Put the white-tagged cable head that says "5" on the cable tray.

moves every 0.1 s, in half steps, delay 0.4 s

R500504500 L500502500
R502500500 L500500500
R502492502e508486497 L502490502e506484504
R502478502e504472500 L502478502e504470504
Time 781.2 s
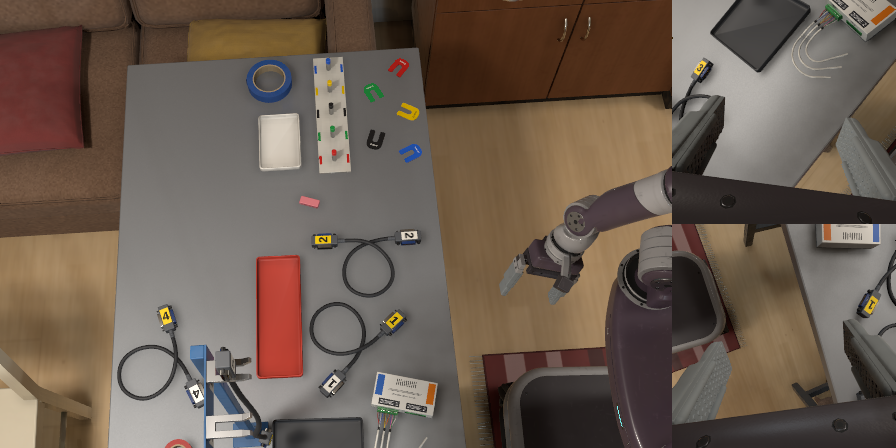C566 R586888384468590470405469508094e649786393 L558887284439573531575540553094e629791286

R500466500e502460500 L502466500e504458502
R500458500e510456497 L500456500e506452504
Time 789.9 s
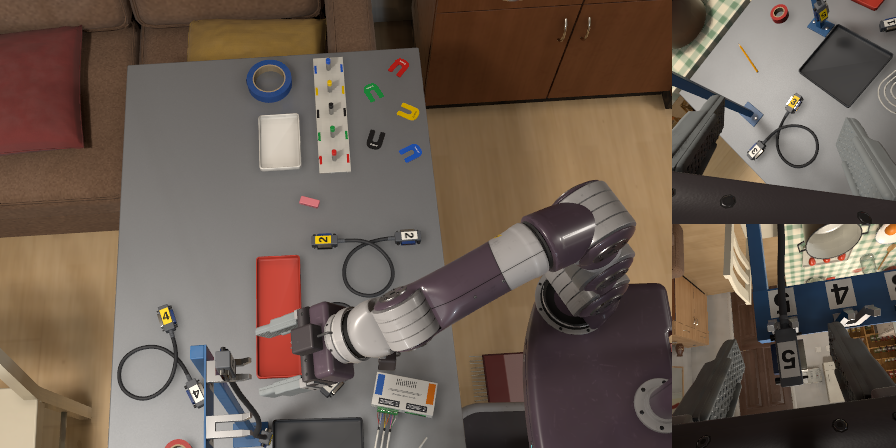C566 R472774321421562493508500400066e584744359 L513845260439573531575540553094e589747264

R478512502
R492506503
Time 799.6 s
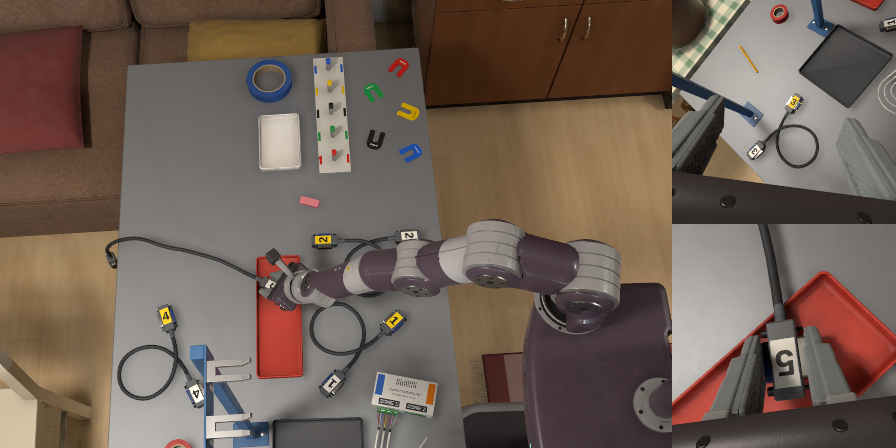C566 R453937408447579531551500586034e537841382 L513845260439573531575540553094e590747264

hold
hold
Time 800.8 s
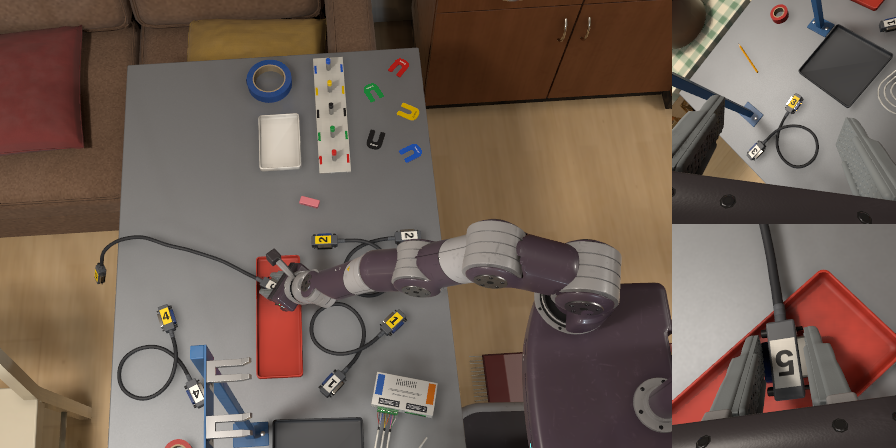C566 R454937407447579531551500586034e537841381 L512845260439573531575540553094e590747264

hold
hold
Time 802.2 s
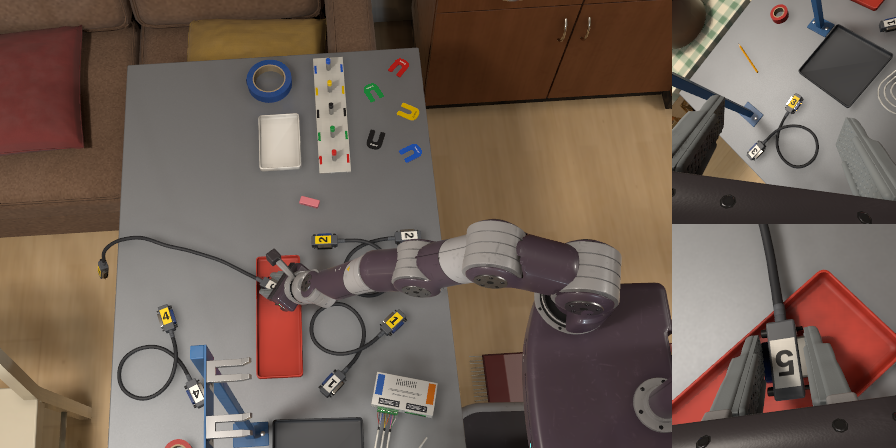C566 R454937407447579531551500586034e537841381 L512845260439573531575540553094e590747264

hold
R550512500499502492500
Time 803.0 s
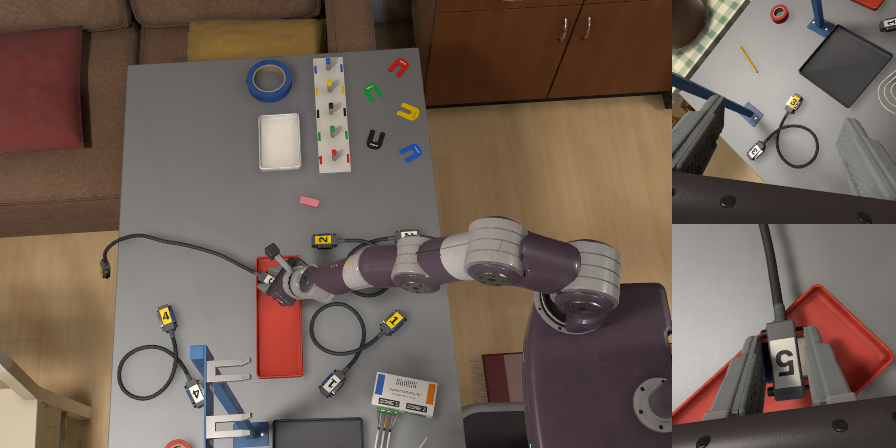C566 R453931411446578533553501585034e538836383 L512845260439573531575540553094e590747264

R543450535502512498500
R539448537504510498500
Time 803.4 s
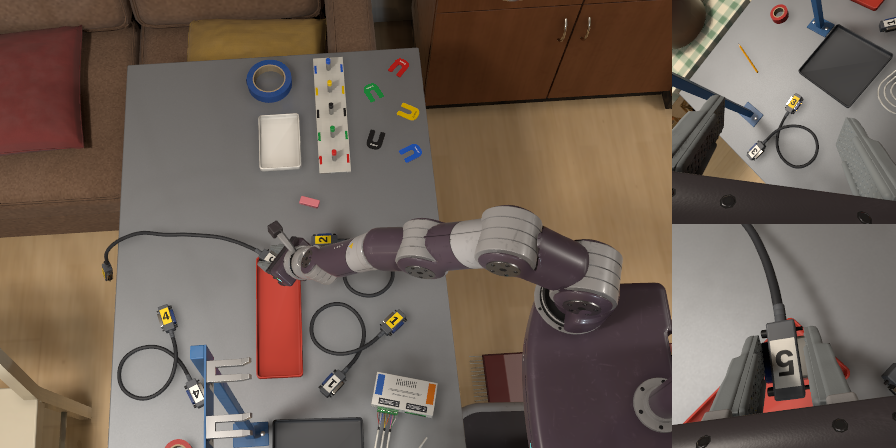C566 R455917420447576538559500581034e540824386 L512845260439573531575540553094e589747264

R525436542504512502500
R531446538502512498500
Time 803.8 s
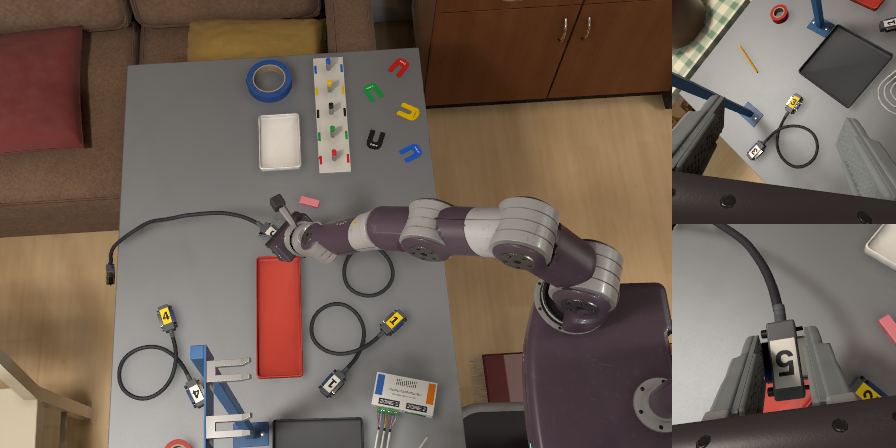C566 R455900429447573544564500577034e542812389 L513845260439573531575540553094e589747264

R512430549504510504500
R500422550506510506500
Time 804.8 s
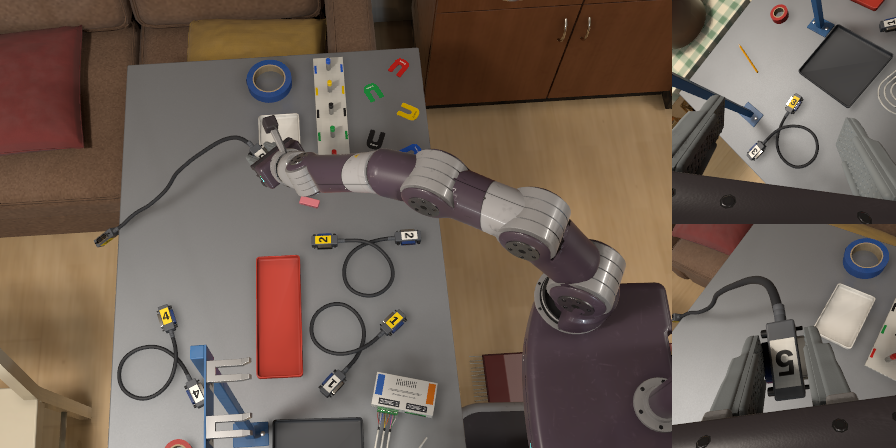C566 R453864455453568556577499564034e541789398 L512845260439573531575540553094e589747264

R500460526504506504500
R505478512
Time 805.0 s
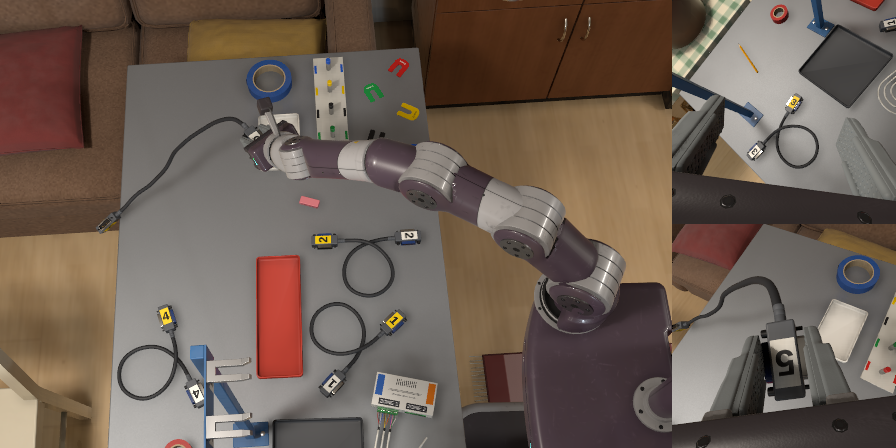C566 R451856461454567559579500562034e540788400 L512845260439573531575540553094e590747264

hold
R512498495502500502500
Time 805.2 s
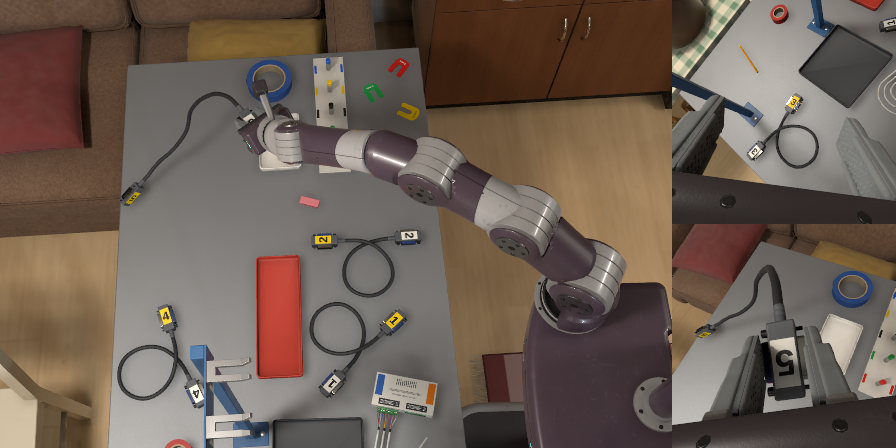C566 R449850466455566560580500560034e540788402 L513845260439573531575540553094e590747264

hold
hold
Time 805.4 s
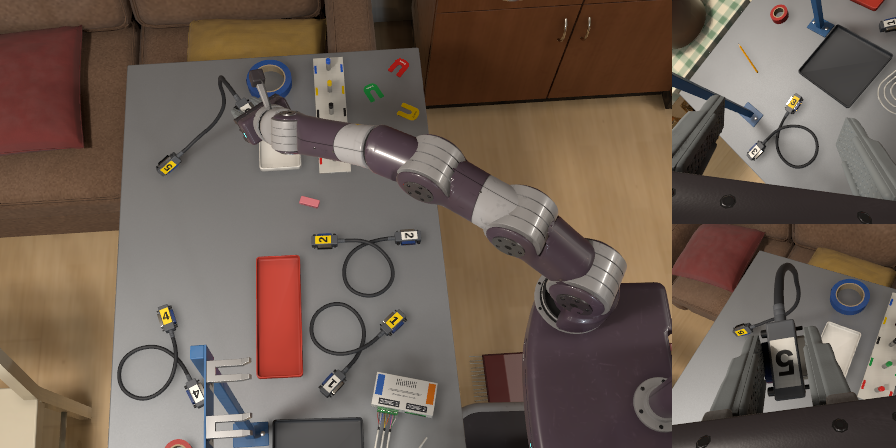C566 R448848468456565561581500559034e540789402 L512845260439573531575540553094e590747264

R512498497502500502500
hold
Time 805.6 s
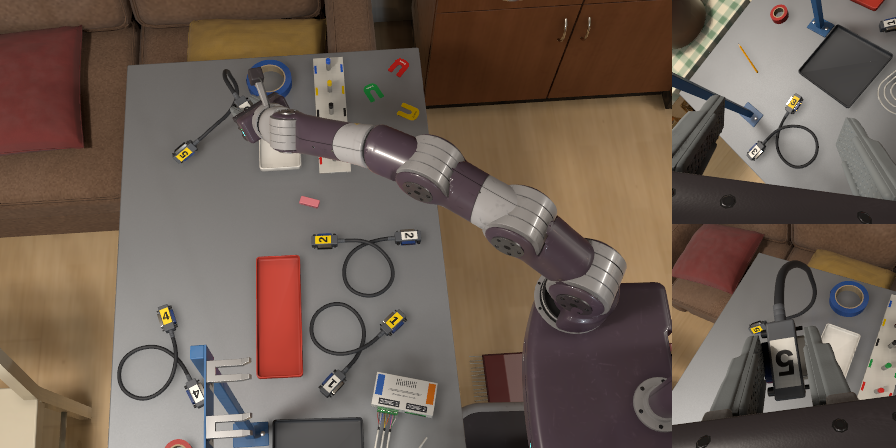C566 R448847467455565562581500559034e540789402 L512845260439573531575540553094e590747264

hold
hold
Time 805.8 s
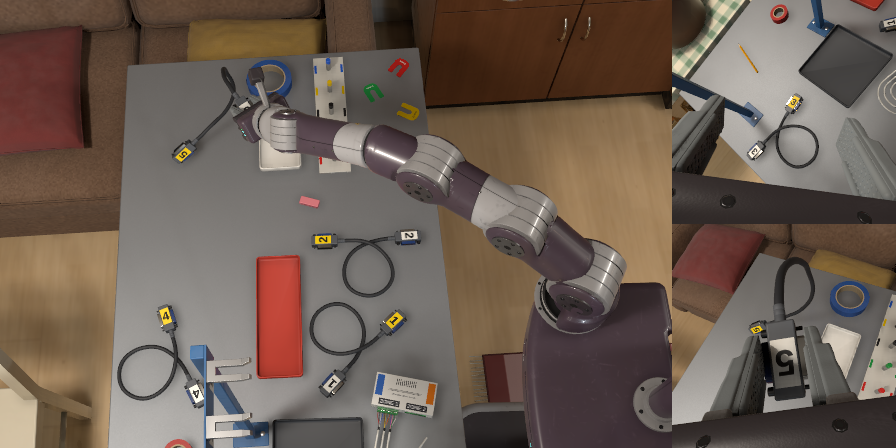C566 R448847468455565561581500559034e540789402 L513845260439573531575540553094e590747264

hold
R512508479
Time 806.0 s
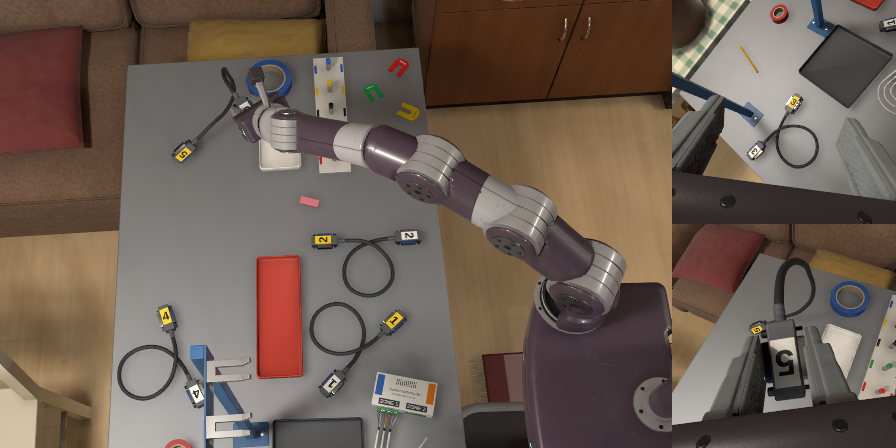C566 R448847468455565561581500559034e540789403 L513845260439573531575540553094e589747264

R513518461500500500500
R514530443
R515538429500500498500
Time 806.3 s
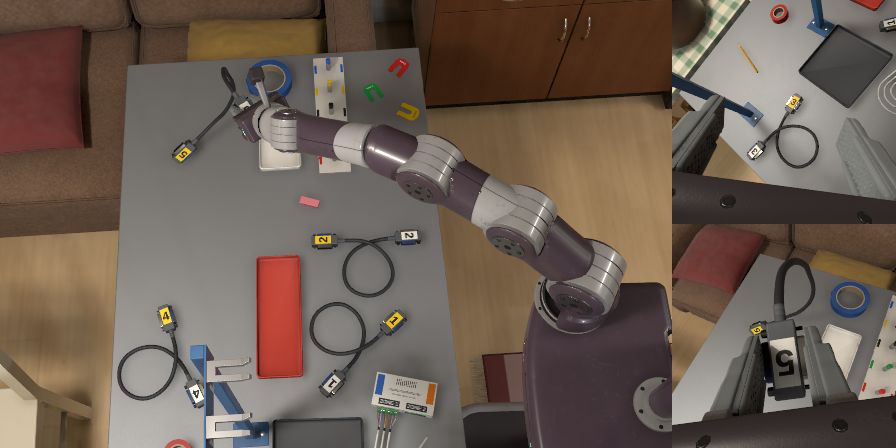C566 R448847468455565562581501559034e540789403 L513845260439573531575540553094e589747264

R513546413500500498500
R515550405498500498500
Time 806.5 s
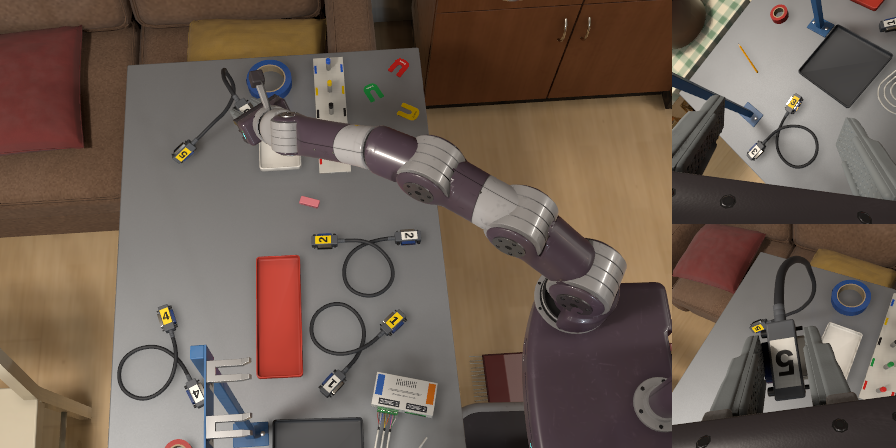C566 R448849464455565561581501559034e540788401 L513845260439573531575540553094e589747264

R515552405
R515552407498500498500
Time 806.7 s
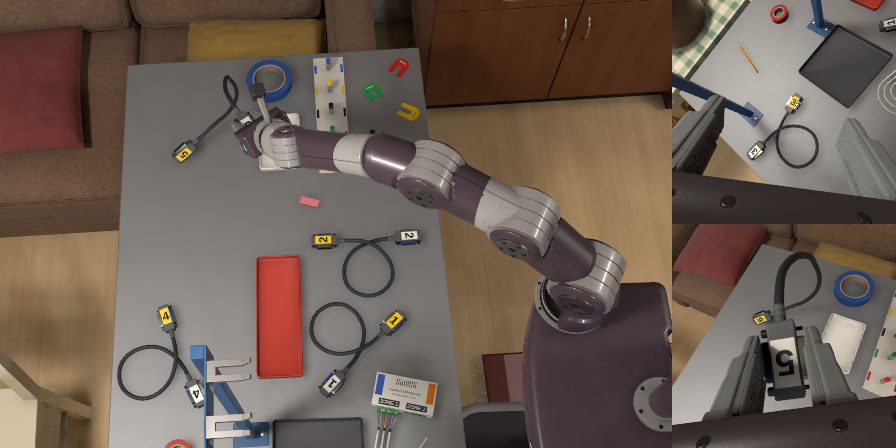C566 R449853458455565561581500559034e540787398 L513845260439573531575540553094e589747264

R513552409498500498500
R515554409498500498500
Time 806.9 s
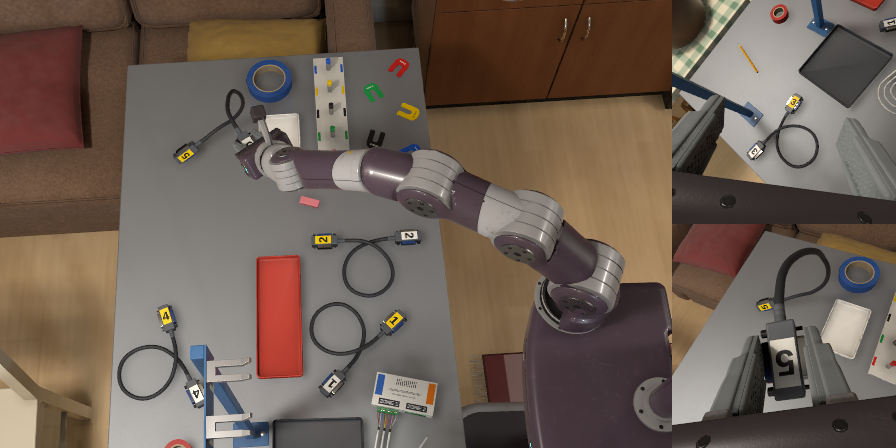C566 R449859448456566560581500559034e539787393 L512845260439573531575540553094e589747264

R513552409498500498500
R513552409498500498500
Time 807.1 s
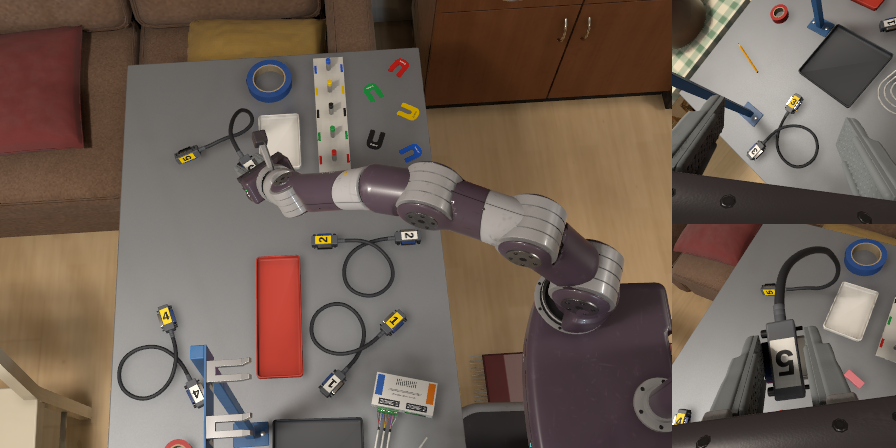C566 R450864438456567560581500559034e538788388 L513845260439573531575540553094e589747264

R513554411498500498500
R514554415498500498500
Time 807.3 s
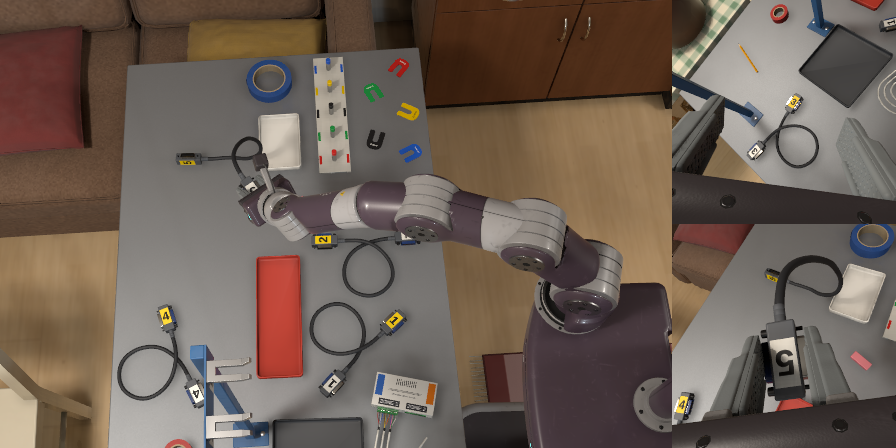C566 R451870429456568559581500559034e537790384 L513845260439573531575540553094e589747264

R514558415496500498500
R514562421496500498500
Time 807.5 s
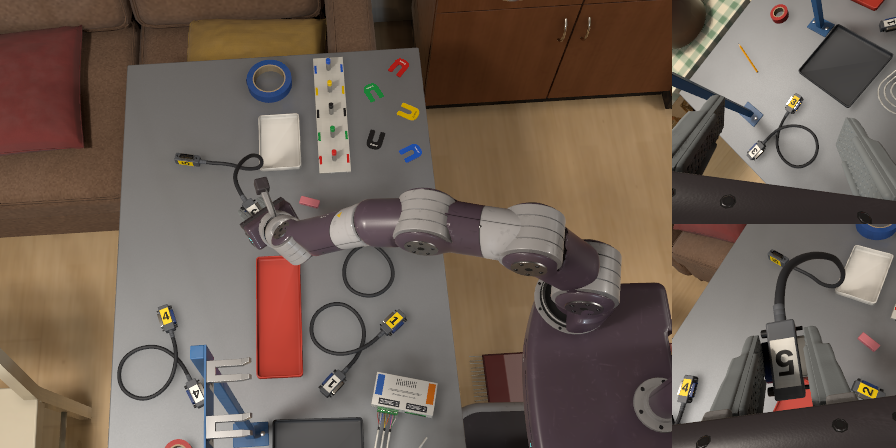C566 R451876419457569558581500559034e536792379 L513845260439573531575540553094e590747264

R515566429
R515568439498498498500
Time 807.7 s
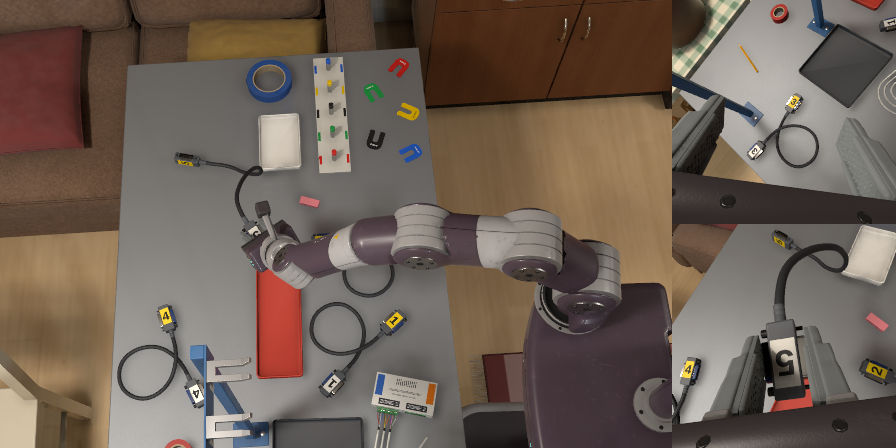C566 R452881410458570558581500559034e535795374 L513845260439573531575540553094e590747264

R516570445496498498500
R514576451496500498500
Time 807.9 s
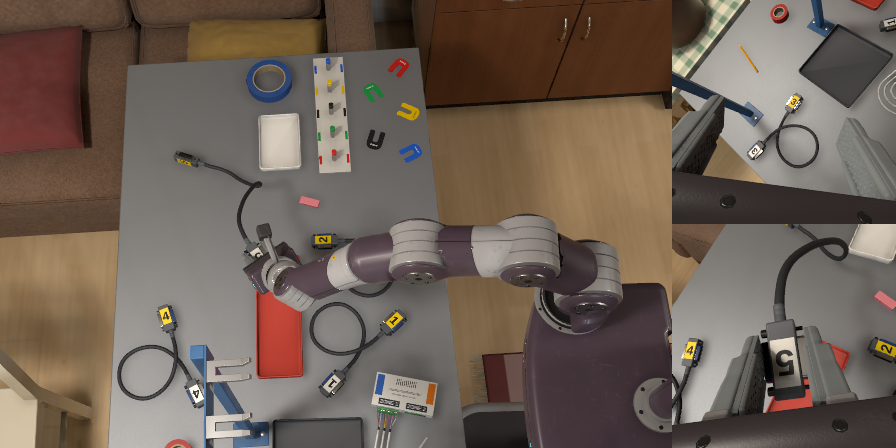C566 R453888401459571557581500559034e534799369 L513845260439573531575540553094e590747264

R515580461496500498500
R518584467496500498500
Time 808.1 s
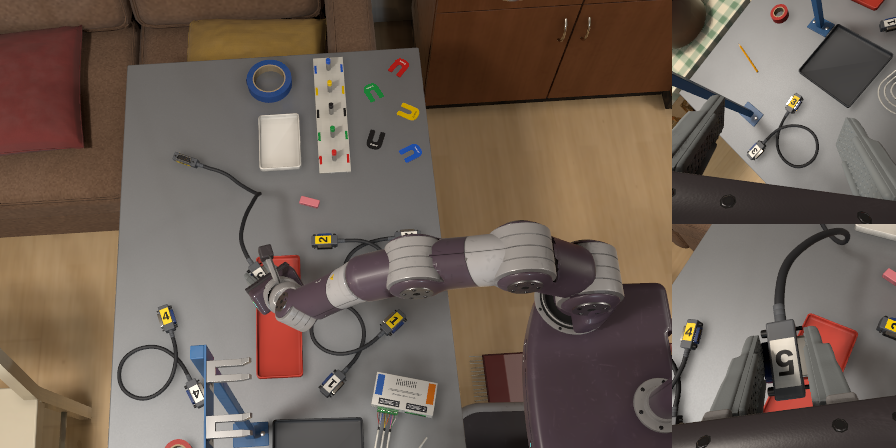C566 R453895395459572556581500559034e532804366 L513845260439573531575540553094e590747264

R518586471496498498500
R518588473496498498500
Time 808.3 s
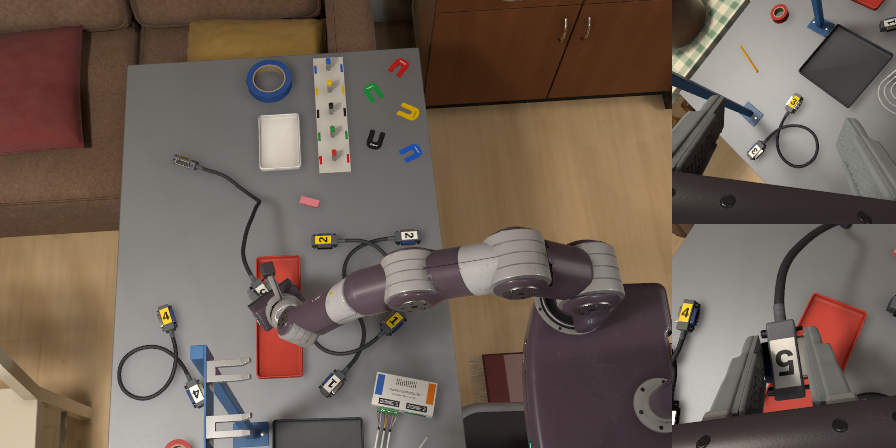C566 R454903389460573555581500559034e531811363 L513845260439573531575540553094e590747264

R518582477496498498500
R518572479496500498500
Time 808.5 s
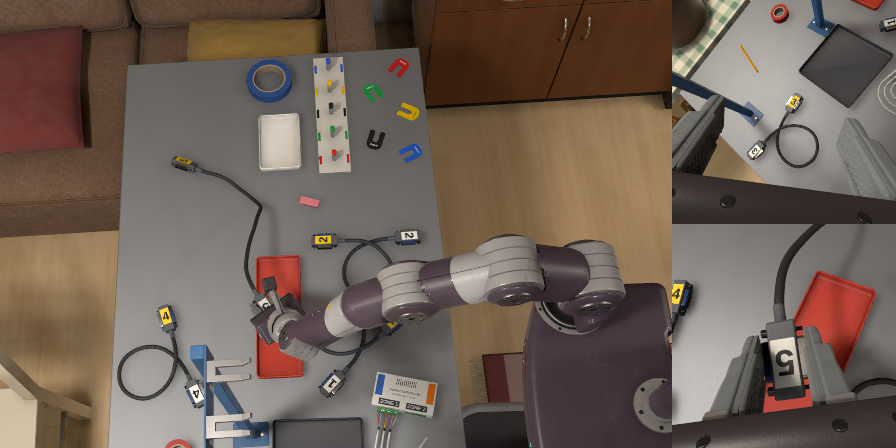C566 R455912385461575554581500559034e530818361 L513845260439573531575540553094e590747264

R517556485
R517538491498498500500
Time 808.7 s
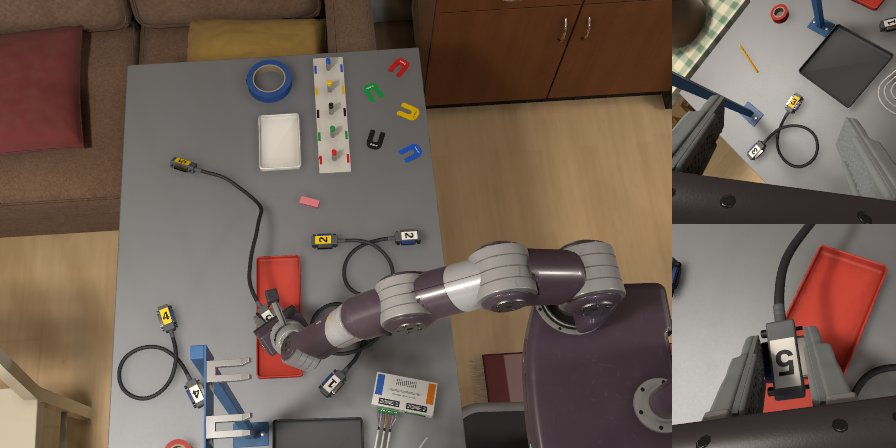C566 R456922382462576553581499559034e530826359 L513845260439573531575540553094e590747264

R514516497
hold
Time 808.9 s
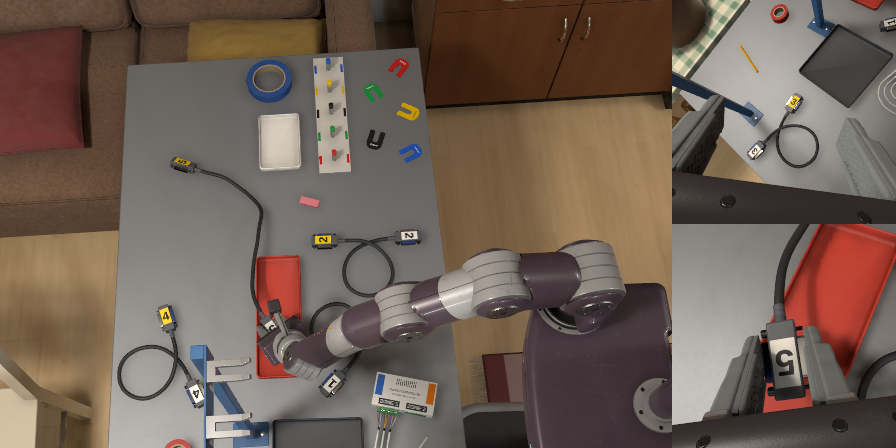C566 R456930379463577552581499559034e530834358 L513845260439573531575540553094e590747264

hold
hold
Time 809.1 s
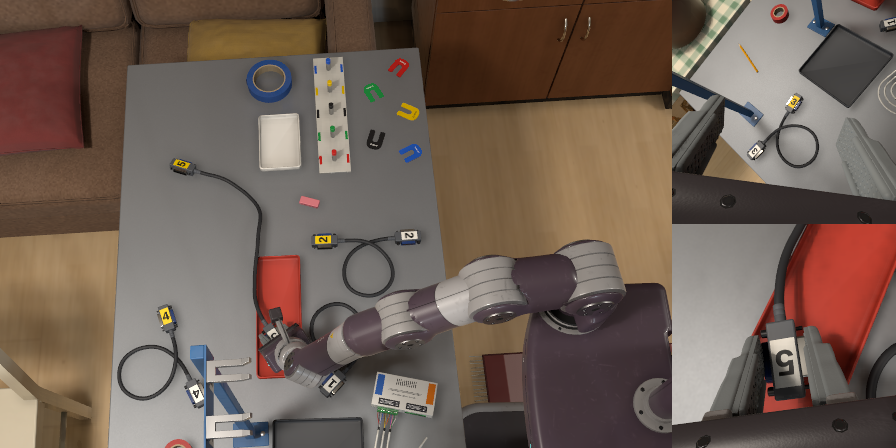C566 R457935378463578551581499559034e530839357 L512845260439573531575540553094e590747264

hold
hold
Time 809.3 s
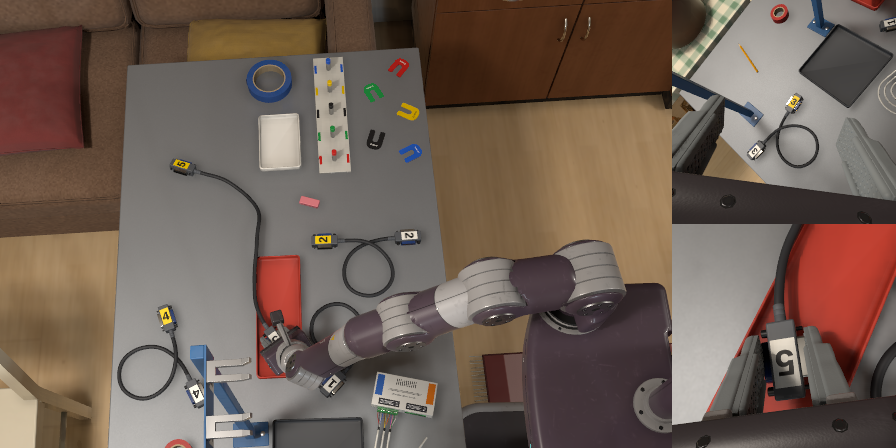C566 R457936378463578551580500559034e531840357 L513845260439573531575540553094e590747264

R510490505
R508488505
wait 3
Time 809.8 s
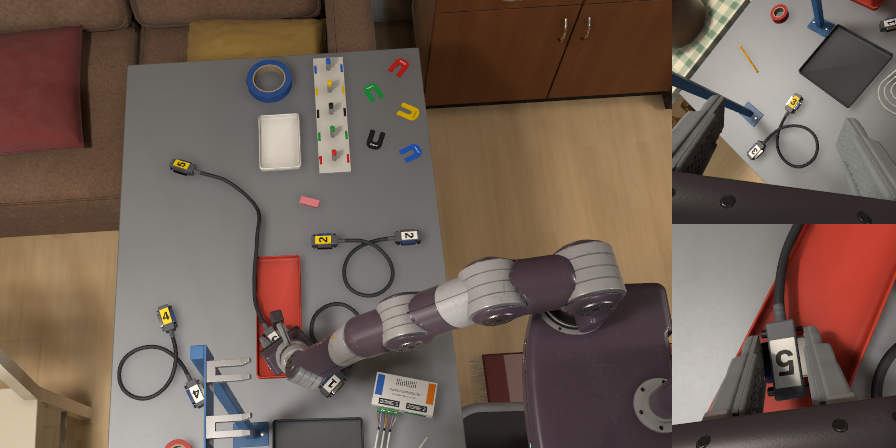C566 R457936378463578550580500559034e531840357 L513845260439573531575540553094e590747264

R514496503
R516500503498502500500
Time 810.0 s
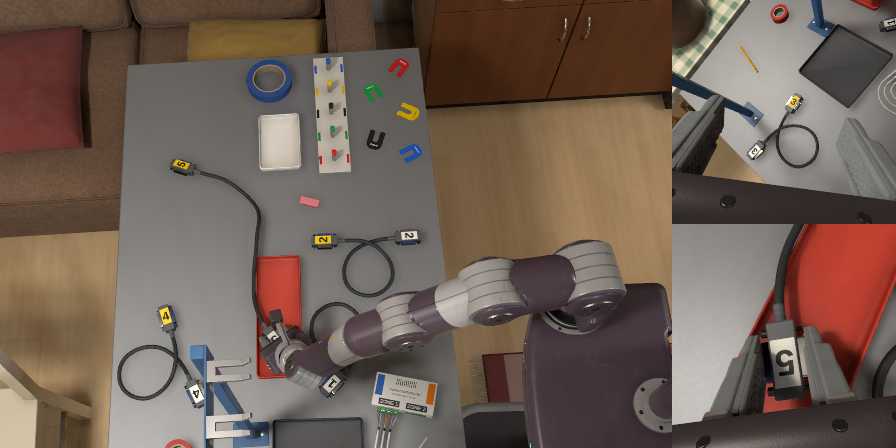C566 R456936378463578550580500559034e530840357 L513845260439573531575540553094e590747264

R520502502
R520500504
R520500504
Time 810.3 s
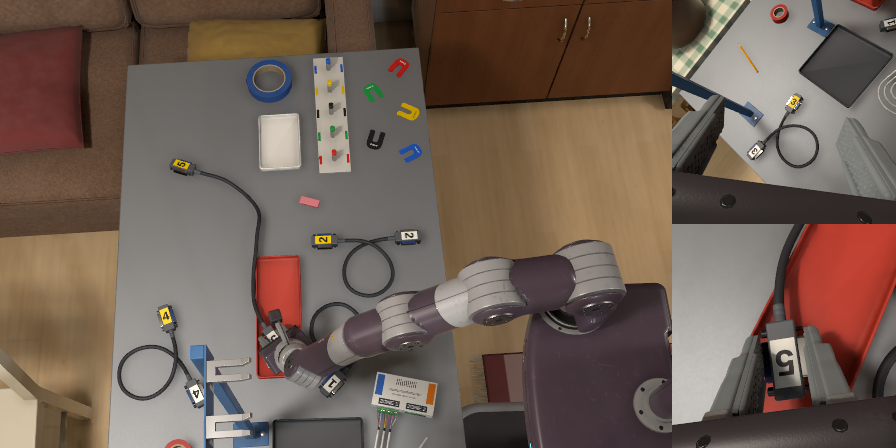C566 R456936378463578550580500559034e530840357 L513845260439573531575540553094e590747264

R518500505
R518502503
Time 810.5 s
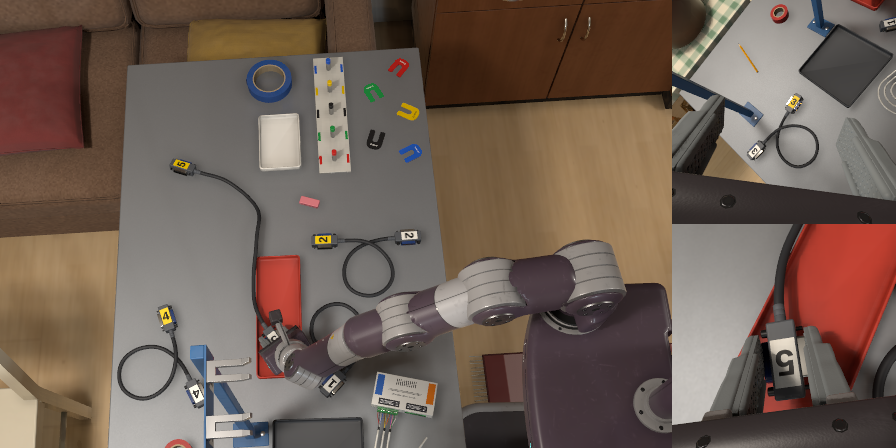C566 R457937378464579550581500559034e530840357 L513845260439573531575540553094e590747264

R516502503
R516502505
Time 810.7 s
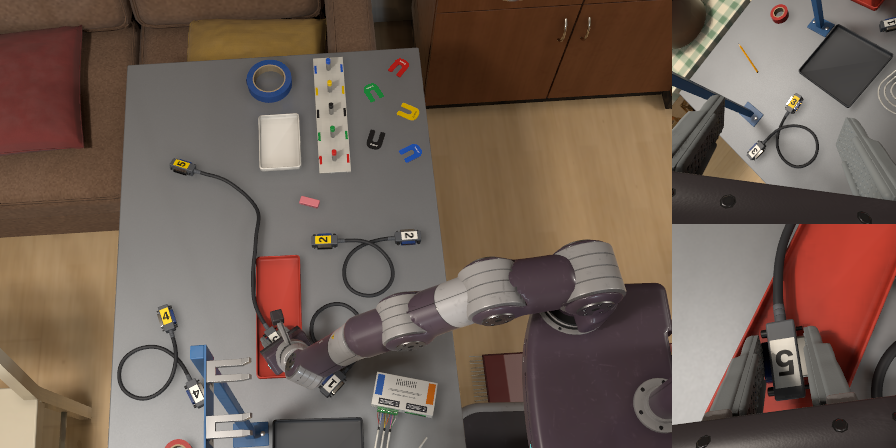C566 R457937378464579550581500559034e531841357 L513845260439573531575540553094e590747264

R514500505
R514502505
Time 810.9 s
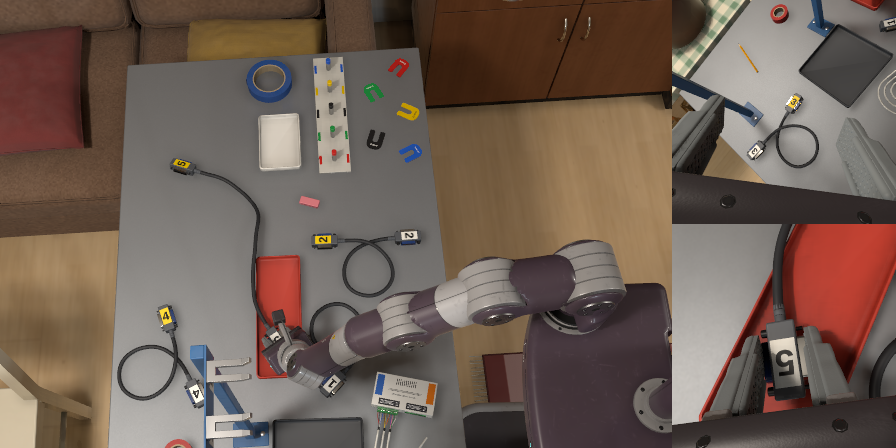C566 R458938378464579550581500559034e531841357 L513845260439573531575540553094e590747264

R514500503
R514492503 L504502504
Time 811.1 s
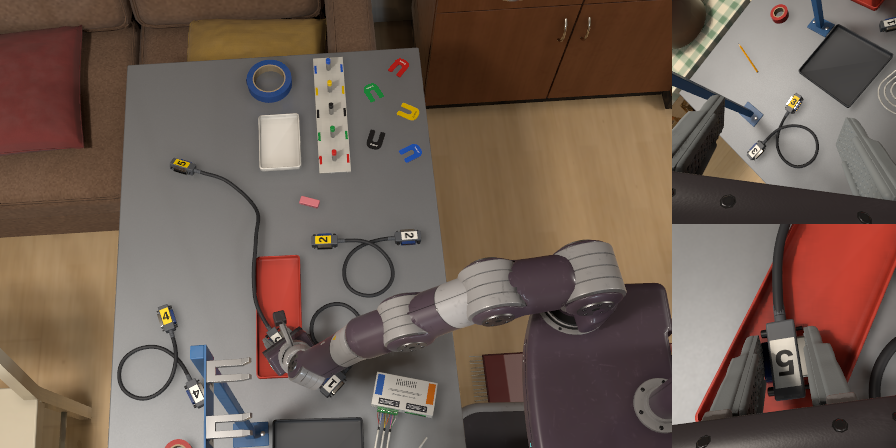C566 R458939378464579550581500559034e531842357 L513845260439573531575540553094e590747264

hold
hold
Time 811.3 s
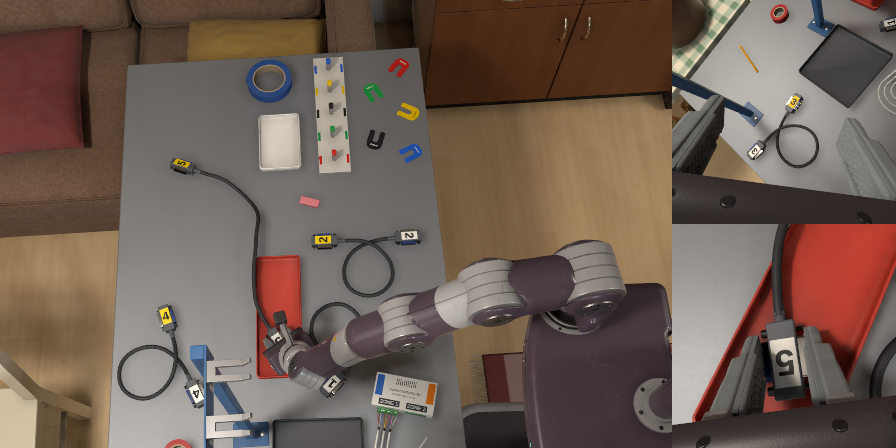C566 R458940378464579550581500559034e531843357 L513845260439573531575540553094e589747264

R514494505
L506500498
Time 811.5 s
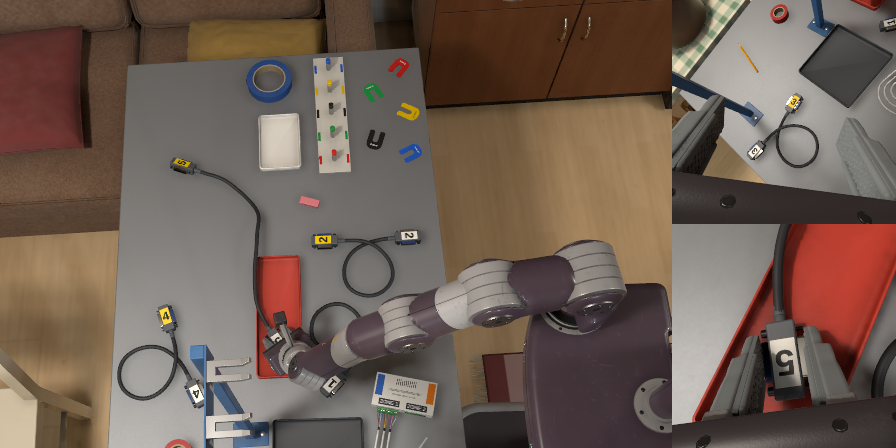C566 R458940378463578550581500559034e531843357 L513845260439573531575540553094e589747264

hold
hold
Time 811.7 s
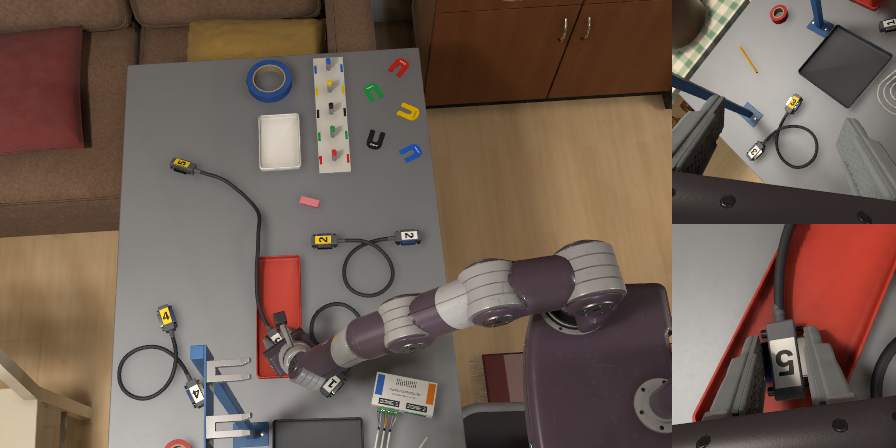C566 R458940378464579550581500559034e531843357 L512845260439573531575540553094e589747264

hold
R514494505500500500518
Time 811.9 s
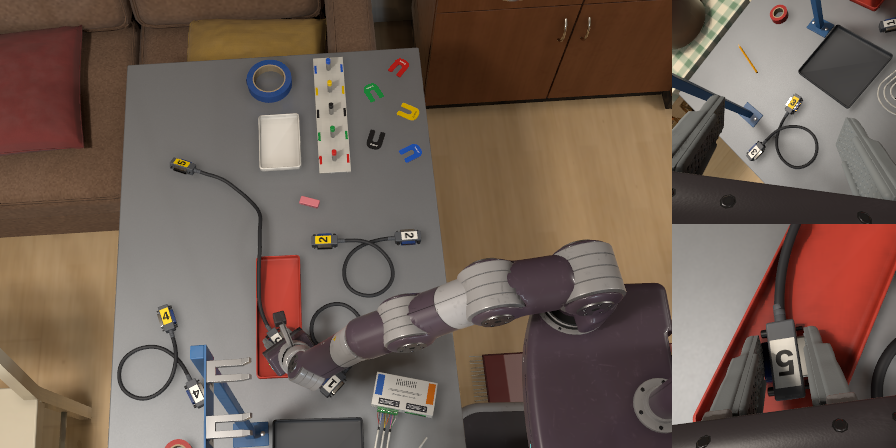C566 R458940378464579550581500559034e531843357 L512845260439573531575540553094e589747264

hold
hold
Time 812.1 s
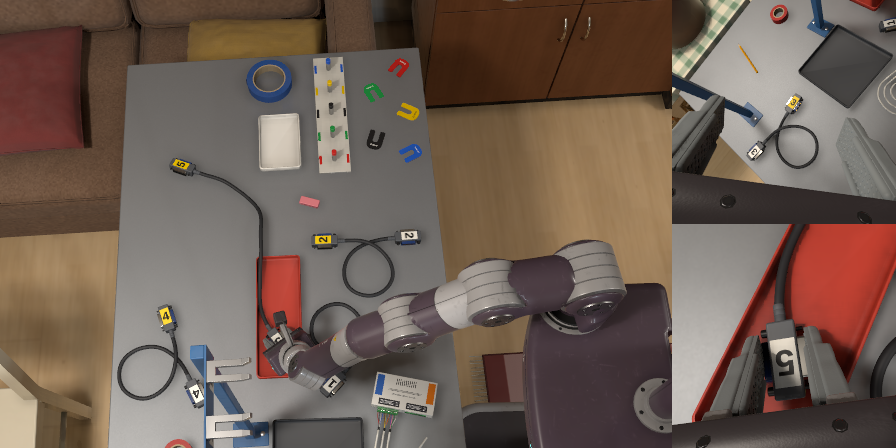C566 R458940378464579550581500559034e531843357 L512845260439573531575540553094e589747264

hold
R514490503
